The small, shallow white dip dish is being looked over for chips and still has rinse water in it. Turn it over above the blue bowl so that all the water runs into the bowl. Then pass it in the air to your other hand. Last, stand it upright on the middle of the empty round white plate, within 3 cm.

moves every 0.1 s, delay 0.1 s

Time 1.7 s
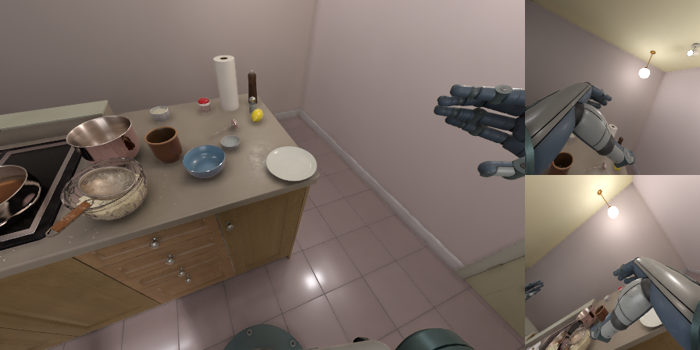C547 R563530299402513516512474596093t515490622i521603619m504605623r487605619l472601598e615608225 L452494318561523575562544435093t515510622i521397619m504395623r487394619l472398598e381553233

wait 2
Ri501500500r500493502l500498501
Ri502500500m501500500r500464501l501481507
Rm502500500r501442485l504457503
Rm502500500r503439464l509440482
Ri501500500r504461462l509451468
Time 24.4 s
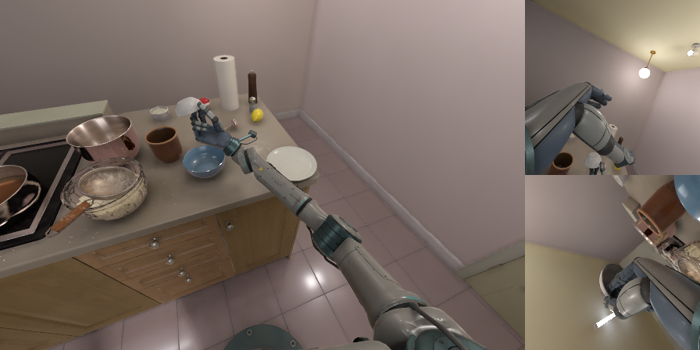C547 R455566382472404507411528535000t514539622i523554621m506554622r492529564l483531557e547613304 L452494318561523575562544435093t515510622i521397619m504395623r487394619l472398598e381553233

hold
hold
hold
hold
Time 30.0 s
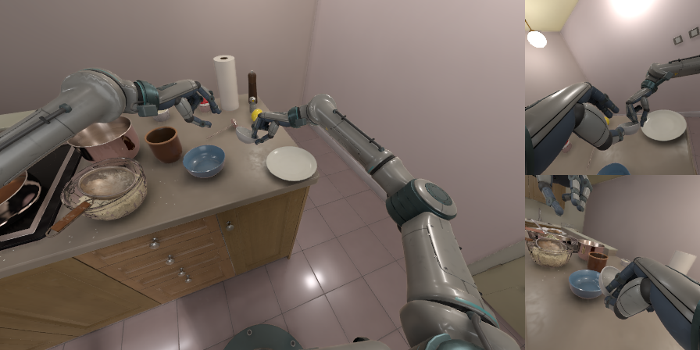C547 R497596384447584485424461552000t513540621i523555621m504554622r492529564l483531557e583583307 L470568364546585526451549428027t515473622i524432623m506432623r491469578l482468570e389561266

R523503501514493491500 L518539524508515508500e516521529
R523503501514494491500 L524537524507514508500e522519532
R522502501513494492500t500517493i499493498 L528529522507512507500
R519501501512495493500 L530521519506511505500
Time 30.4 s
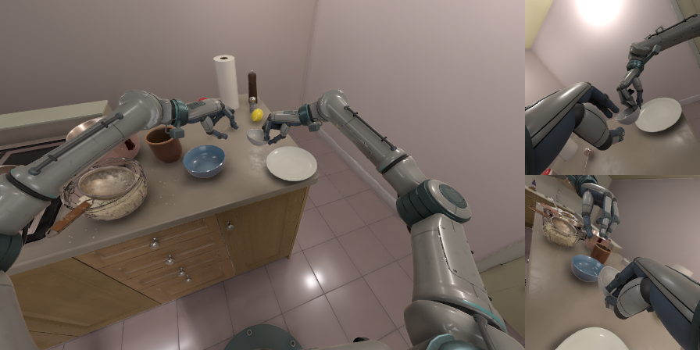C547 R506598385458591498416462538000t513540621i523555621m504554622r492529564l483531557e587582305 L479582374542587525433549444027t515473622i524432623m506432623r491469578l482468570e395568276

R515501501509496495500 L525512514504508502500
R510501500506497497500 L518508509503506500500
R505500500504498498500 L510505505502504500500
hold
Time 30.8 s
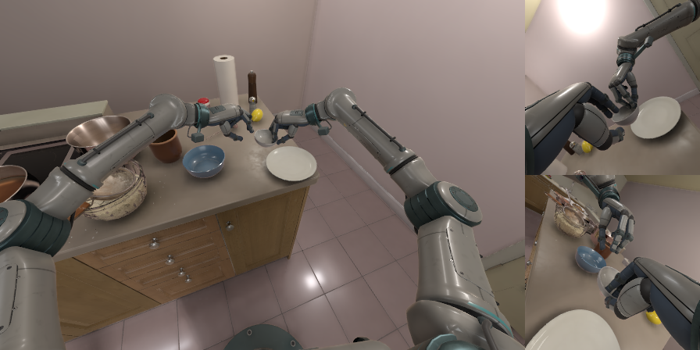C547 R512599386465593508411464528000t512539621i524554621m504555622r492529564l483531557e590581303 L489588380543587525425550455027t515473622i524432623m506432623r491469578l482468570e405573286

R500499499
R500499499t502518492m501489494
hold
hold
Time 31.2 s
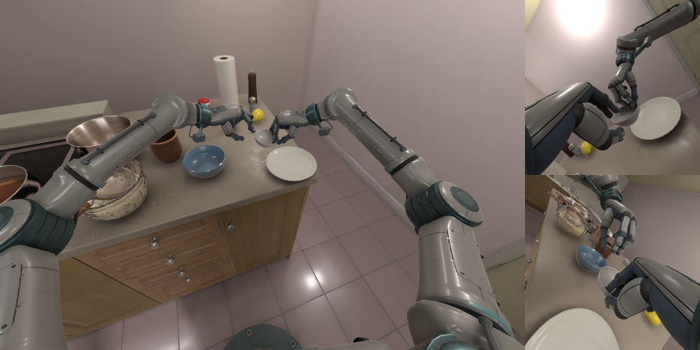C547 R512599386465593508411464528000t513539621i524554621m505555622r492529564l483531557e590581303 L489588380543587525425550456027t515473622i524432623m506432623r491469578l482468570e405573286

hold
hold
hold
hold
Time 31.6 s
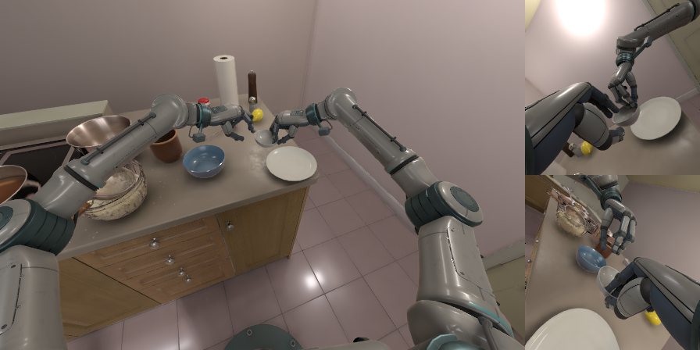C547 R512599386465593508411464528000t513539621i524554621m505555622r492529564l483531557e590581303 L489588380543587525425550455027t515473622i524432623m506432623r491469578l482468570e405573286

hold
hold
hold
hold
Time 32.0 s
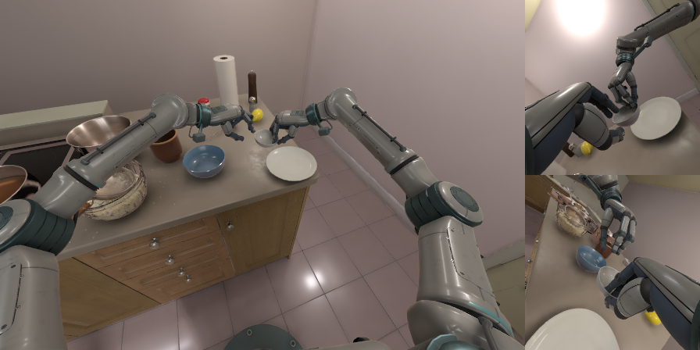C547 R512599386465593508411464528000t513539621i524554621m505555622r492529564l483531557e590581303 L489588380543587525425550455027t515473622i524432623m506432623r491469578l482468570e405573286

hold
Rt503518492i498494498m500488494 L502500499501500502500
L505500499502500504500
L509499498503500506500
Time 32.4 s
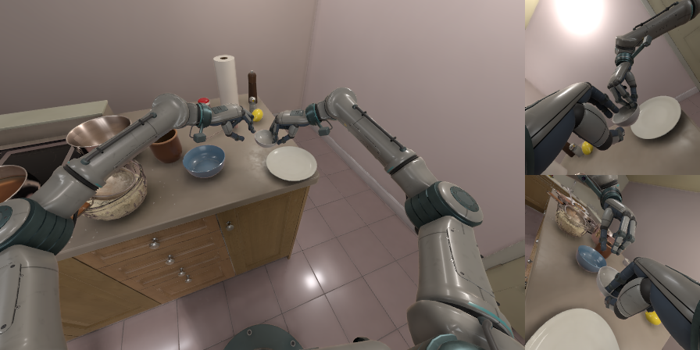C547 R512599386465593508411464528000t513540621i523554621m507554622r492529564l483531557e590581303 L489588379540588527424548456027t515473622i524432623m506432623r491469578l482468570e406572286

Rt503519492i498492497m498487493 L511501498504500508500
L511507501503500507500
L510515505
L508519506501500501500e507509506
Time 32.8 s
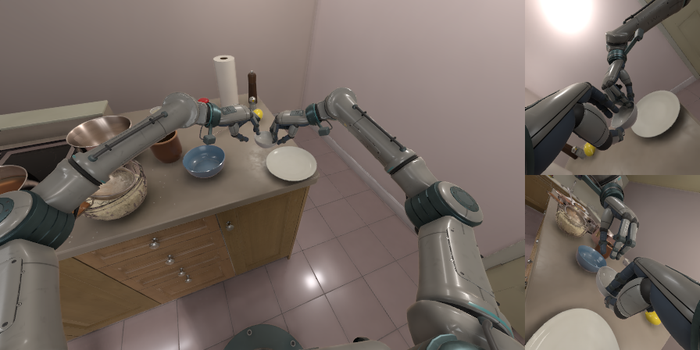C547 R512598386465593508411464528000t513540621i523554621m509554622r492529564l483531557e590581303 L493590380532590530420543458027t515473622i524432623m506432623r491469578l482468570e407569288

L506519506t500495500i500505500m500505500e505511504
L505515505t500494498i500503499m500503499r500500499e505509504
L504512503t500496500i500504500m500504500
Rt504519492m496487493 L502505502t500494498i500504499m500502499
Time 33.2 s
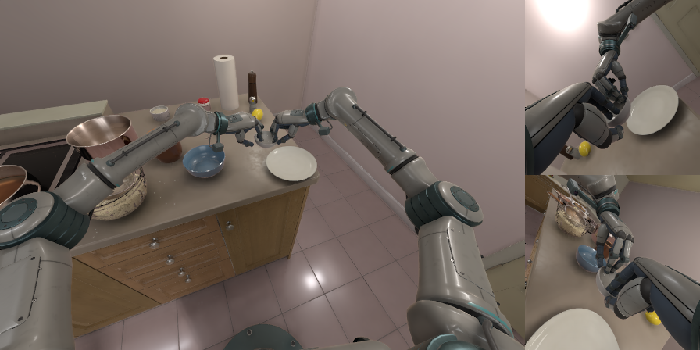C547 R512598386465593508411464528000t513540621i523554621m509554622r492529564l483531557e590581303 L496598382532590531420543458018t515468621i524435623m506435622r491469578l482468570e411573290

Lt500500501i500501500m500501500
Lt500495498i499503499m500503499r500500499
Lt500498501i500502500m500503501r499500500
Lt500497501m500503501r499500500
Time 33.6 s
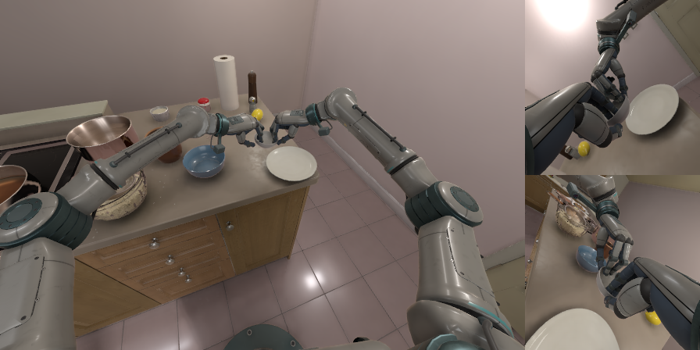C547 R512599386465593508411464528000t514540622i523554621m509554622r492529564l483531557e590581303 L496599383532590531420543458013t515465621i523438622m506438622r491469578l482468570e411574290

Lt500498501m500503501r500500499
Rt505519491m496486492 Lt500496500i500502499m500505500r501500500
Lt500495500i500504499m500505500
Li500502500m500505500
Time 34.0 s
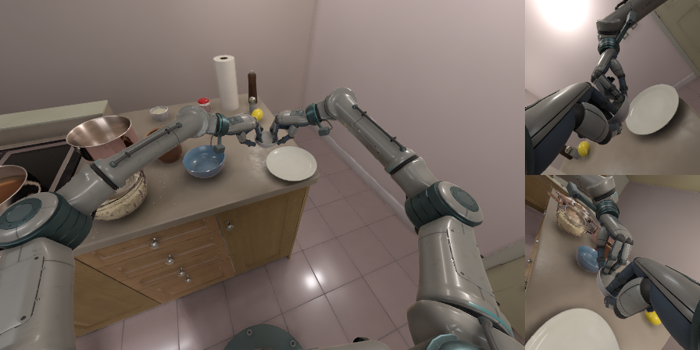C547 R512599386465593508411464528000t514540622i523554621m508554622r492529564l483531557e590581303 L496598383532590531420543458007t515463622i524440622m506442623r491469578l482468570e411574290

Lt500496498i500498500m500502498r500500499
Rt505519492i499493498m498486493 Lt501489495i499502500m500505497r500501496l501500498
Lt502483491i498506498m499509494l501501496
Li498508498m499510495r500501496l502501496
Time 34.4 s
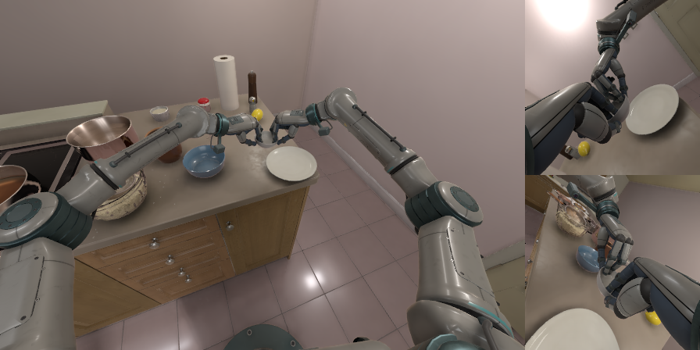C547 R512599386465593508411464528000t513540622i523554621m505554622r492529564l483531557e590581303 L496599383532590531420543458004t515460621i523440622m506442623r492469577l482468569e411574290

Rm501488494 Lt502486494i499509498m499512495r500501496l501501496
Lt502488495i499507498r500501496l501501496
Rt507521491 Lm499511495r500501496l501501496
Rt506520491m498487492 L500499499500500500500t502486494r500501496l501500496
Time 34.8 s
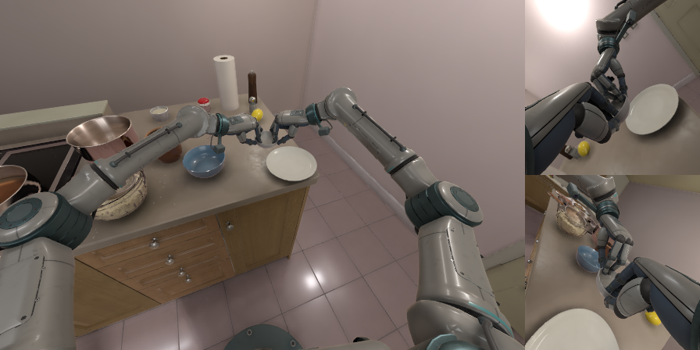C547 R512598386465593508411464528000t514539622i523554621m507553622r492529564l483531557e590581303 L496599383532590531420543458000t515457620i523442622m506444623r492470572l483470563e411574290

Li500505499r500501496l501500497
Ri499494498m497486492 Lr500501496l500500498
L500500500t503487494r500501496l500500498
Ri499495498
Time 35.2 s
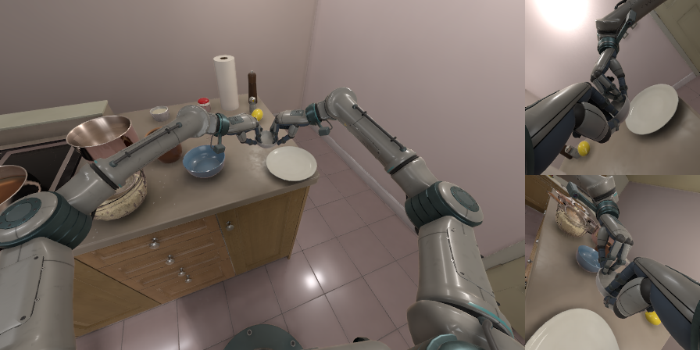C547 R512598386465593508411464528000t513539622i523553621m504553622r492529564l483531557e590581303 L496599383532590531420543458000t515456620i523442622m505443623r492472568l484470559e411573290

Rt503510496i500498499m502493496 Lr500500496l500499499
Rt502500500i500501500m505499499r500500499
Rt502498500i500503501m504502500r500500499
R500500500t501496500i500504501m502504500r499500500
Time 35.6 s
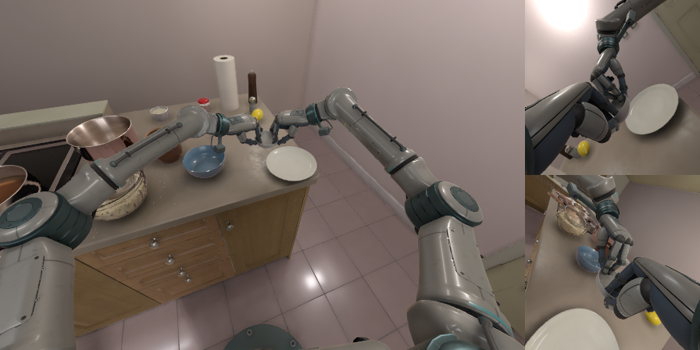C547 R512598386465593508411464528002t514537622i523555621m508555622r492529564l483531557e590581303 L496599383532590530420542458000t515456620i523442622m505443623r492472565l483469557e411573290

Rt501489500i500511502m501512500r500500503l500500502 Lr499500497l501500500
Rt501488499i500511501m499512500r500499506l500499506
Rt500493500i500508501r500501509l500500510
Rt500499500l500500505
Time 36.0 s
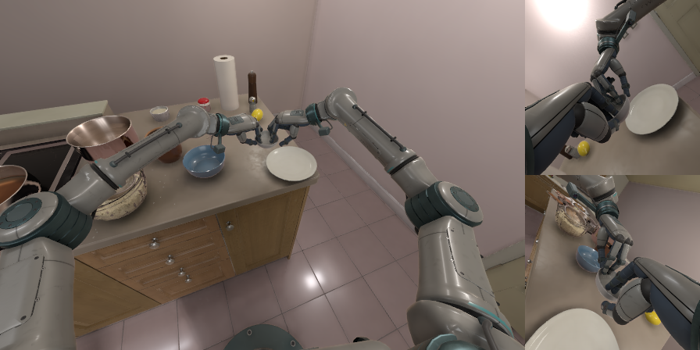C547 R512598386465593508411464528023t515527622i523565623m508566622r492528569l483531560e590581303 L496599383532590530420543458000t515456620i523442622m505443623r492472564l483469556e411573290

Rm499500501l500501507
Rr499501503l500501506
R501496499r499501503
R504490499r500501502
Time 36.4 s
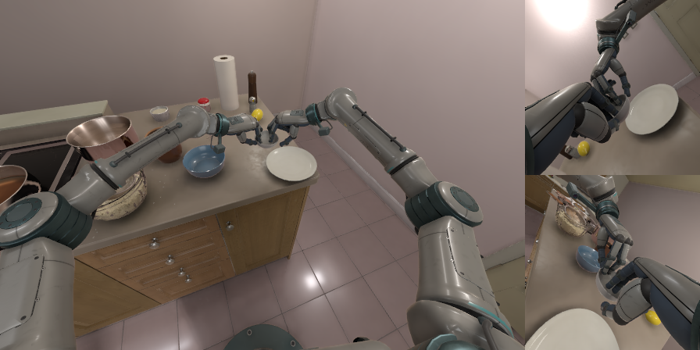C547 R512598386465593508411464528024t515528622i523567623m507567623r492530576l482531568e590581303 L496599383532590530420543458000t515456620i523442622m505443623r492472564l483469556e411573290

R507483498r500501501l500501502
R510476497500501500500i500501500m500501500
R517476493501503502500t500488500i500513500m500513500e514497490 L504501500
R526481487503506506500t500482500i500518500m500518500 L510504500499500499500
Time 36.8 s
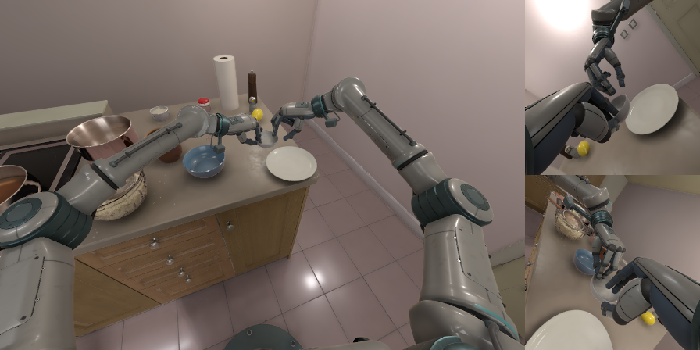C547 R517589384464593509412463529029t515526622i523570623m507570623r491532578l482532570e593579301 L497599383532590530420543458000t515456620i523442622m505443623r492472564l483469556e412574290

R533489482505508509500 L520508501498501498500
R534494481506509510500 L528512502497502497500
R530497483505509509500 L534516503497502497500
R524498485504507508500 L537521504497502497500
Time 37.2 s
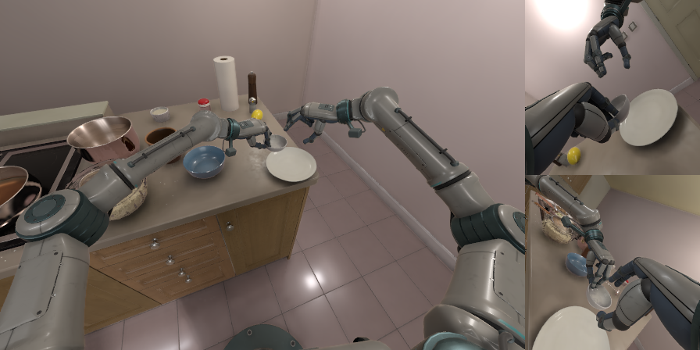C547 R529586378455587521421451536059t515510622i523585623m507585623r491532578l482532570e605581290 L506604383535590526420544458000t515456620i523442622m505443623r492472564l483469556e416576293

R517499489503505506500 L532523503497502497500e526520509
R512499493502504504500 L524524502498501497500e519521505
R506499496 L515522501
R502499498500500501500 L508516501499500499500
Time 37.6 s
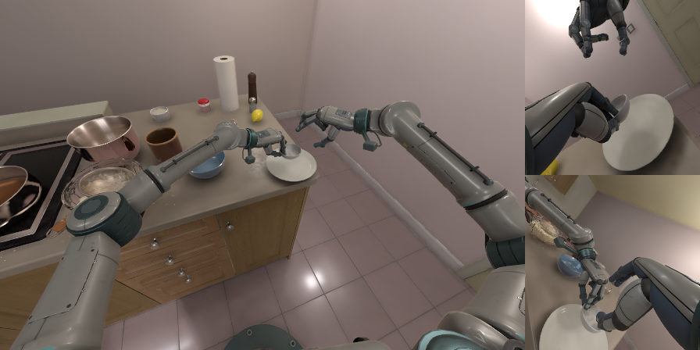C547 R536585374450582528428443540060t515510622i523585623m507585623r491532578l482532570e615582278 L520615384539589522421545458000t515456620i523442622m505443623r492472564l483469556e428583298

L504508500
L501503500
L500500499
Lm500511494l500500501
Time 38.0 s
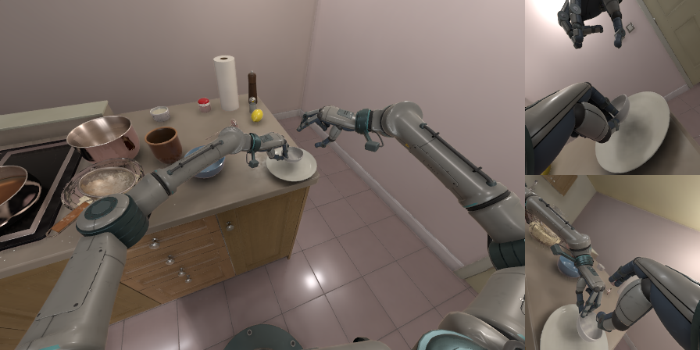C547 R537585374450582528428443540060t515510622i523585623m507585623r491532578l482532570e615582278 L521617384540589521421545458000t515456620i523442622m505443623r492472564l483469556e430585298

R499500500
hold
R500500500
L500498500
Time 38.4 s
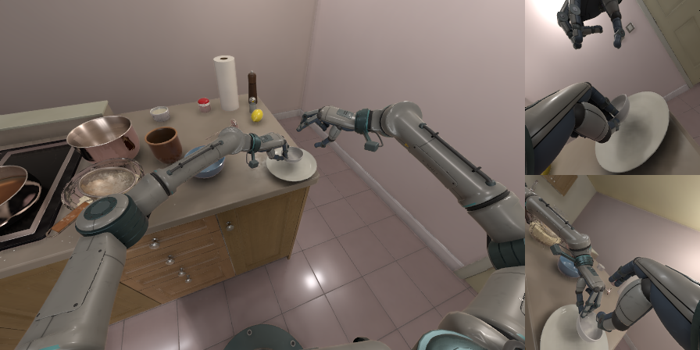C547 R536585374450582528428443540060t515510622i523585623m507585623r491532578l482532570e615582278 L521617384540589521421545458000t515456620i523442622m506443623r492472564l483469556e429584298

hold
hold
hold
hold
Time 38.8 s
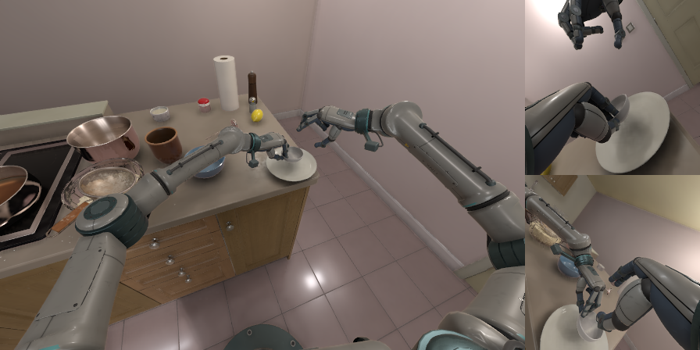C547 R536585374450582528428443540060t515510622i523585623m507585623r491532578l482532570e615582278 L521617384540589521421545458000t515456620i523442622m506443623r492472564l483469556e429584298

hold
hold
hold
hold
